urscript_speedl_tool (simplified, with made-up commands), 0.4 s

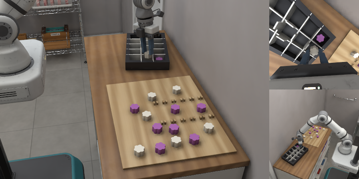R 52 645 1216, 8 99 -9, 70 -12 -70, 31. Base. Camera 723, -1 57 82, 100 1 0

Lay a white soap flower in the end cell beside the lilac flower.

speedl(in_tool([-0.001, -0.014, 0.044, 0.00, 0.00, 0.00]), a=5)
rq_move(193)
set_base([0.000, 0.000, 0.000])
